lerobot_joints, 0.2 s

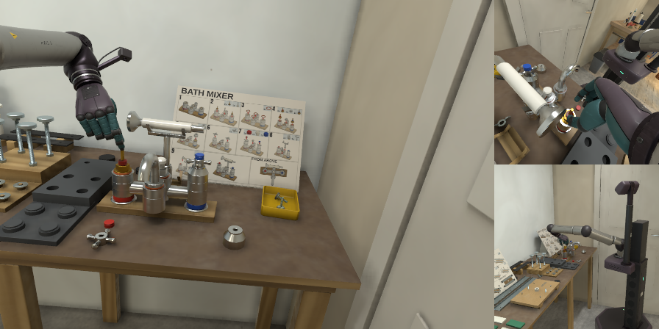R joints -48 66 -60 42 16 114 151, 585 165 171, 20 -30 -93, -77 -64 4, 20, tips 15 22 124, 15 71 125, 7 43 74, -10 40 66, -21 39 60. Torso joints 605. Base. Camera 35 -284 407, 90 23 -36, 29 -95 12
{"j1.pos": -47.5, "j2.pos": 66.5, "j3.pos": -60.2, "j4.pos": 42.3, "j5.pos": 15.6, "j6.pos": 114.3, "j7.pos": 150.6, "grip.pos": 21, "thumb_x.pos": 15.2, "thumb_y.pos": 22.2, "thumb_z.pos": 124.5, "index_x.pos": 15.1, "index_y.pos": 71.1, "index_z.pos": 125.3, "middle_x.pos": 6.6, "middle_y.pos": 43.2, "middle_z.pos": 73.6, "ring_x.pos": -9.8, "ring_y.pos": 40.3, "ring_z.pos": 66.3, "little_x.pos": -21.4, "little_y.pos": 38.5, "little_z.pos": 59.7, "t1.pos": 604.6, "forward.pos": 0.0, "left.pos": 0.0, "turn_left.pos": 0.0}

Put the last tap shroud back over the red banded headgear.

{"j1.pos": -48.9, "j2.pos": 64.8, "j3.pos": -60.7, "j4.pos": 44.9, "j5.pos": 14.4, "j6.pos": 113.1, "j7.pos": 148.7, "grip.pos": 27, "thumb_x.pos": 15.2, "thumb_y.pos": 15.2, "thumb_z.pos": 124.5, "index_x.pos": 15.1, "index_y.pos": 78.1, "index_z.pos": 125.3, "middle_x.pos": 6.6, "middle_y.pos": 43.3, "middle_z.pos": 73.8, "ring_x.pos": -9.8, "ring_y.pos": 40.3, "ring_z.pos": 65.7, "little_x.pos": -21.2, "little_y.pos": 38.6, "little_z.pos": 59.8, "t1.pos": 604.7, "forward.pos": 0.1, "left.pos": -0.1, "turn_left.pos": 0.0}
